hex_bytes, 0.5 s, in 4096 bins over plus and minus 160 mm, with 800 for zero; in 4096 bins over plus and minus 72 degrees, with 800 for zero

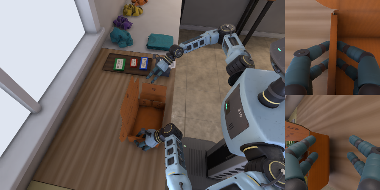R 48 731 634, -66 60 -45, 15 70 70, 60, tips 19 -38 131, 19 38 131, -19 38 131, -19 -38 131. L -27 810 268, -69 72 8, 18 6 98, 2, tips 19 12 129, 19 -7 130, -19 -7 125, -19 12 127. Base. Camera 846, -1 82 57, 100 1 0

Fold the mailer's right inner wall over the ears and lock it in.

66B60BA5D85C80783B77B800800800800800800800800800800800800800800800800800800FFF800800800800800800800800800800800800800800800
